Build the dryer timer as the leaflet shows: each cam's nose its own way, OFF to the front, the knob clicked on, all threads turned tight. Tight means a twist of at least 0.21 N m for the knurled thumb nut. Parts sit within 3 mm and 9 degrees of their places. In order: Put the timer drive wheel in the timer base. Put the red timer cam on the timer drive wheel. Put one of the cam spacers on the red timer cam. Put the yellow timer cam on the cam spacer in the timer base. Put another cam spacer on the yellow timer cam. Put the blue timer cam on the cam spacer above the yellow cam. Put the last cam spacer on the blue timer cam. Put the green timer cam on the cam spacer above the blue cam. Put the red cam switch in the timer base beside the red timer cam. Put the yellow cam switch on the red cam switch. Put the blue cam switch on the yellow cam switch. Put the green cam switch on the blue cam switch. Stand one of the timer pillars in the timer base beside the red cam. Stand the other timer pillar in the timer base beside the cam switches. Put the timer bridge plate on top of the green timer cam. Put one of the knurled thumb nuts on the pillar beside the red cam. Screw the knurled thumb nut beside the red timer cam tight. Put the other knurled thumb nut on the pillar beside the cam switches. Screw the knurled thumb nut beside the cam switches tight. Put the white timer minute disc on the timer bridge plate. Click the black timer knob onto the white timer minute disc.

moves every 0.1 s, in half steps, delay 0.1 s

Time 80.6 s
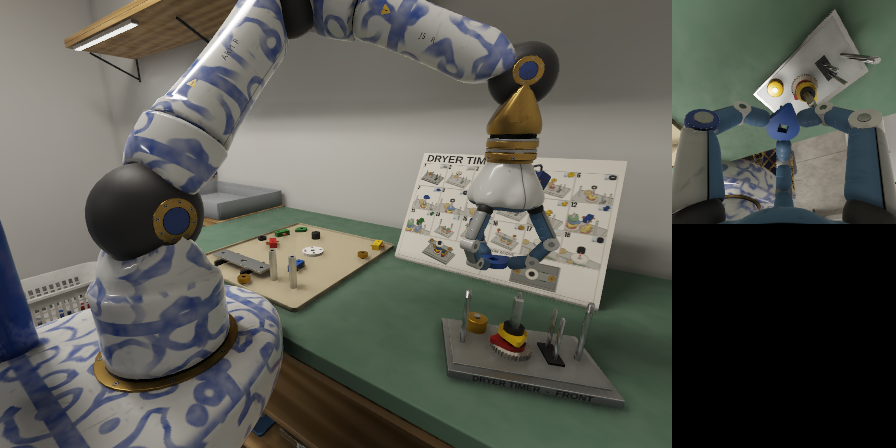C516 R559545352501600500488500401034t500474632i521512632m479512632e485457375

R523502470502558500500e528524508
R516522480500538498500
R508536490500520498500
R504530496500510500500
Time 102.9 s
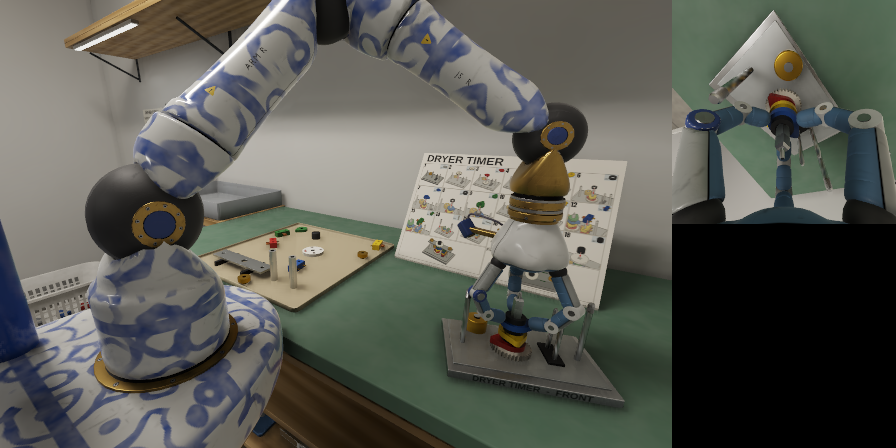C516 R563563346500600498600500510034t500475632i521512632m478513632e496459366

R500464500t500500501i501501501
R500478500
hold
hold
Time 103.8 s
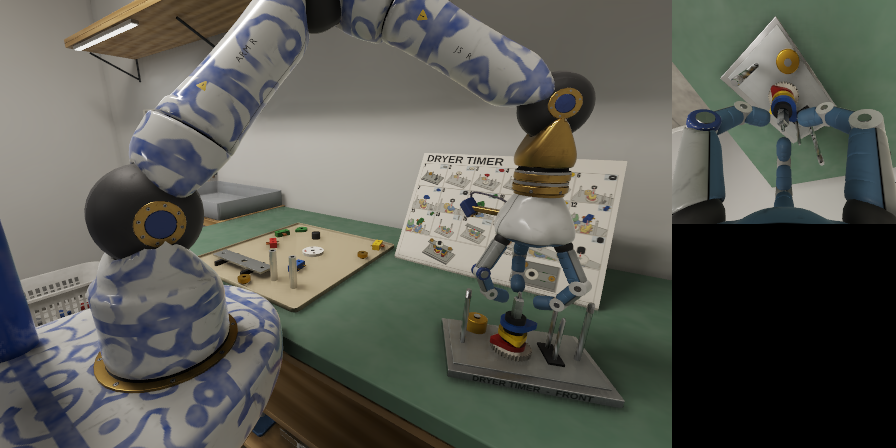C516 R563556346500600499600500509035t500475633i522513633m478513633e493456365

hold
hold
hold
hold
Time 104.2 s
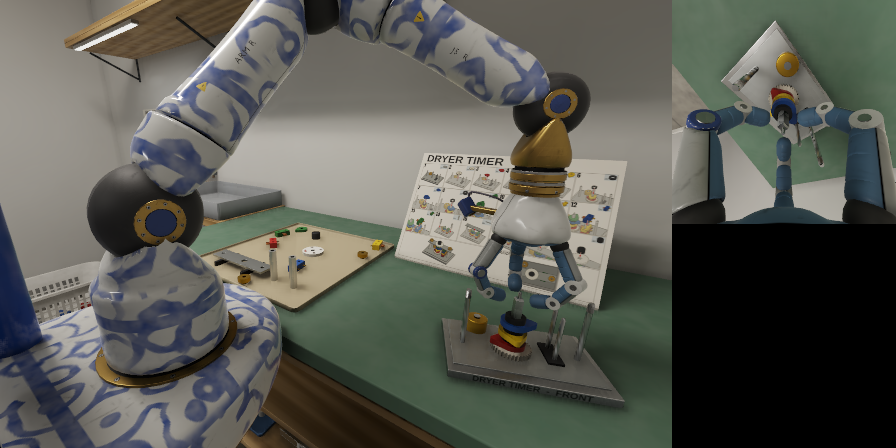C516 R563556347500600498600500509035t500475633i522513633m478513633e492456366

R500486502
R496474504500498500500t500497500i503501500m498501500
R486466518500494500500t500496500i504502500m497502500
R477464538500488500500m497502500
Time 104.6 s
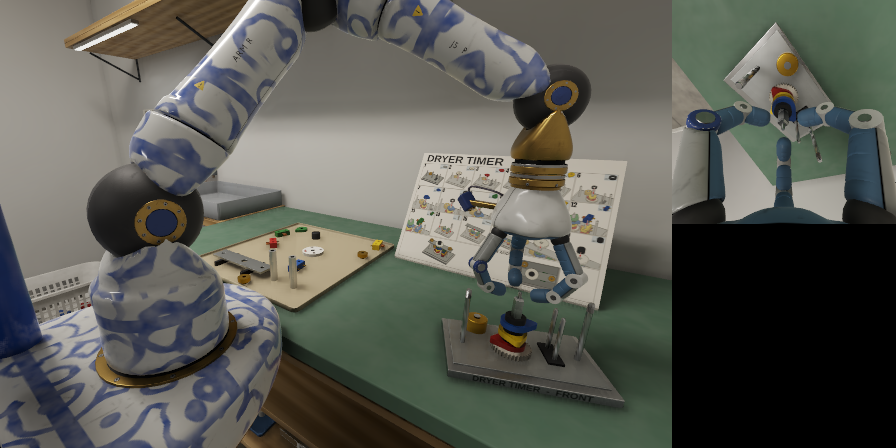C516 R562553347500600498600500510036t500474633i522513633m478513633e491455366

R461480563500480500500
R449502583500474502500
R444512593500470502500
R442514597500468500500
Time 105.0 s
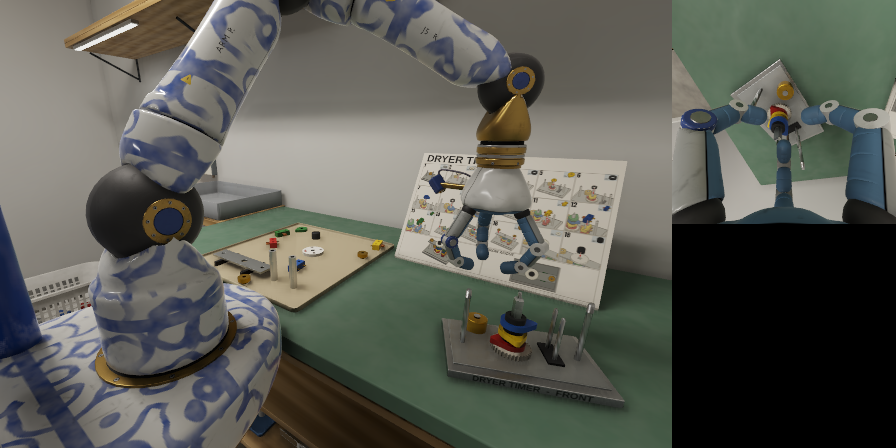C516 R554549360500600498597500524043t500471633i525514633m475515633e481450367

R440512597502468500500
R440514599502468502500
R442514597500468502500e468500523
R440514597500468502500e468502525
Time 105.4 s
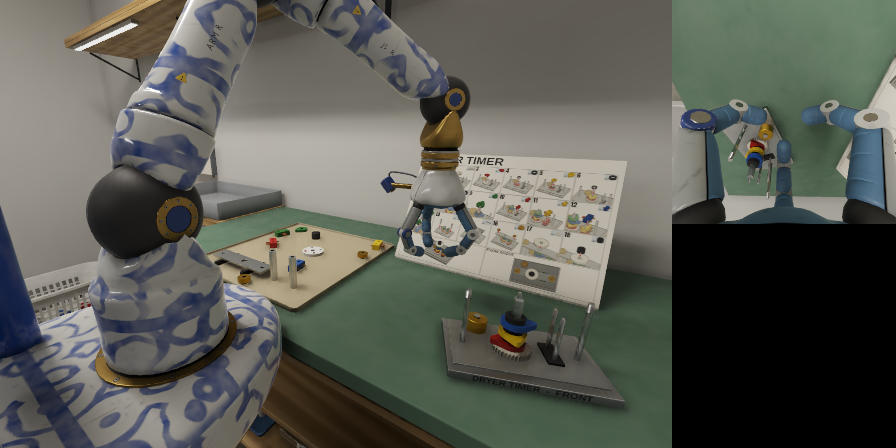C516 R541552382500600499588500547043t500471633i526514633m475515633e472447369

R438514597502468502500e472502522
R440514597502468502500
R442512597502468500500
R440512597502468500500
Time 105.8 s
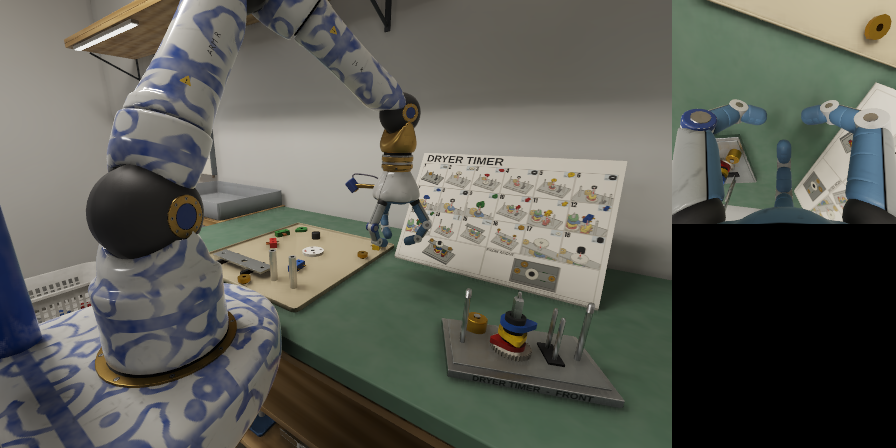C516 R528555403500600498574501567043t500471633i526514633m475515633e466448375

R442514595500470502500
R442514597500470502500
R440514597502468500500
R440512597502468500500
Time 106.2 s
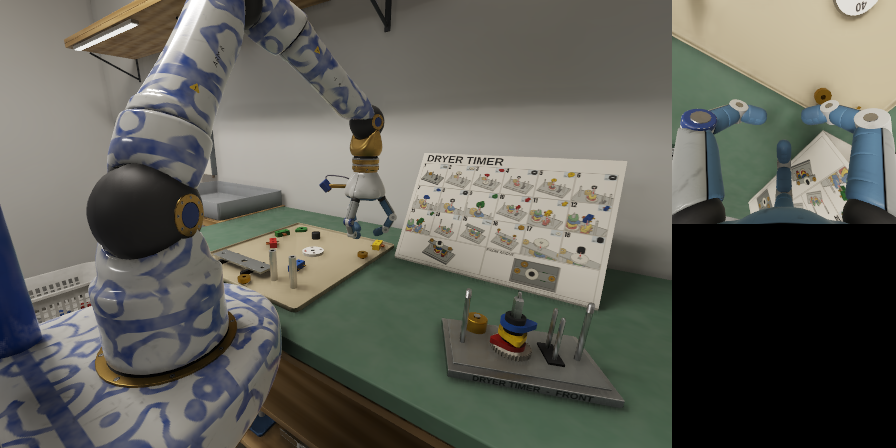C516 R515558425500600498556502583043t500471633i526514633m475515633e462452382

R442512595502468500500
R442514597502468502500e483534544
R440514597502468502500
R440514597502468500500
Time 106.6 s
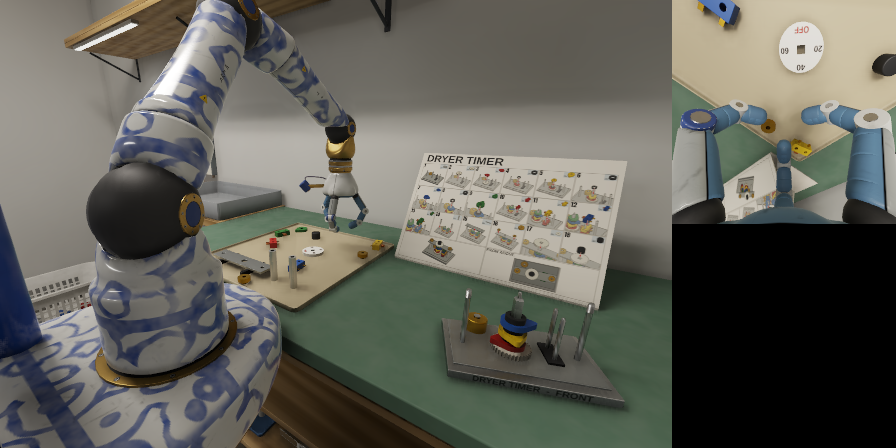C516 R500562449500600498531502595043t500471633i526514633m475515633e457460394

R440514597502468500500
R442514597502468500500
R442514599502468500500
R442512595502470500500
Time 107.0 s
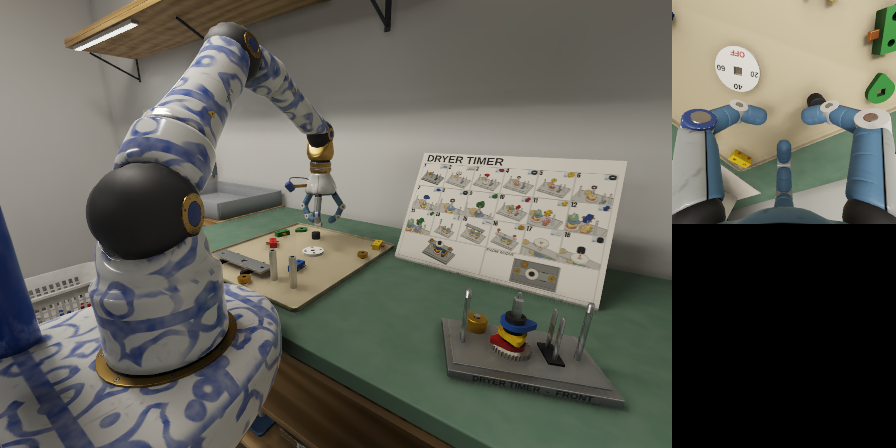C516 R486565471500600498507502600043t500471633i526514633m475515633e455472405

R444512593504470502500
R448514589504472502500
R461516569502478500500
R473518546502484500500
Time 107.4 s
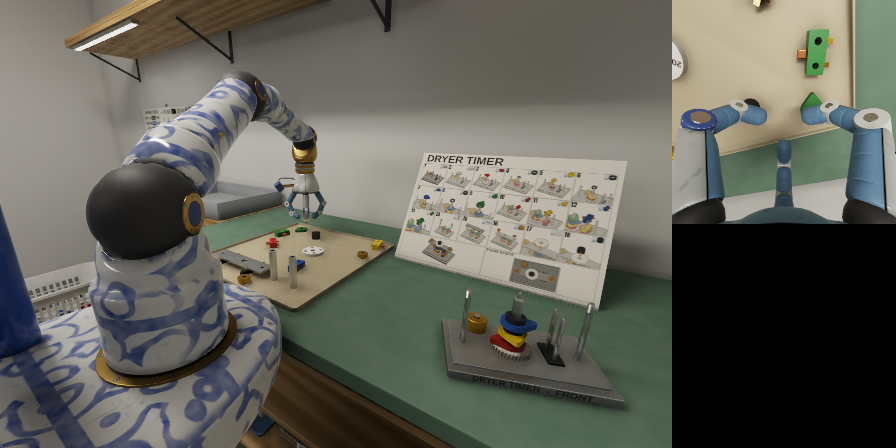C516 R475567489500600499487501599043t500471633i526514633m475515633e454486413

R486518524502492500500
R496516510
R500510504
R500504500
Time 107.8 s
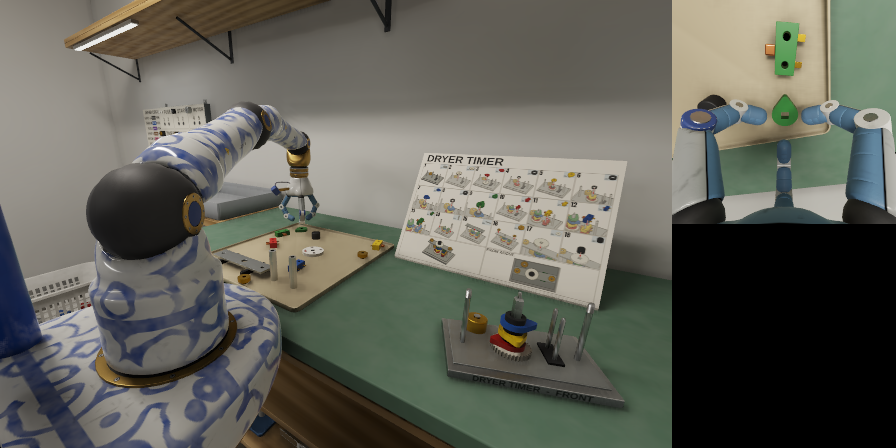C516 R471572496500600499480501598043t500471633i526514633m475515633e455497417

R500502498
hold
R502500500500498500500
hold
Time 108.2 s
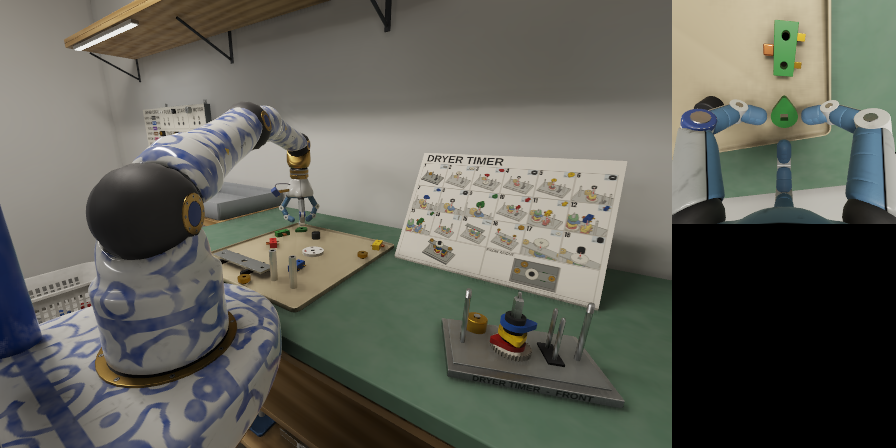C516 R471572495500600500480500598043t500471633i526514633m475515633e455496417

hold
R498494504502500500500
R498492510506500502500
R498498524512500504500
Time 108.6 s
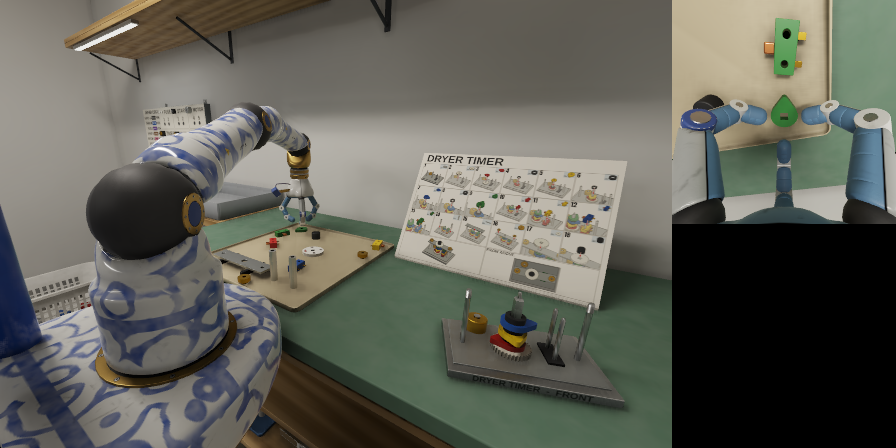C516 R471572496500600500479500598043t500471633i526514633m475515633e455497417

R499506534518500504500
R497514534518500504500
R496516526514500504500
R498518514
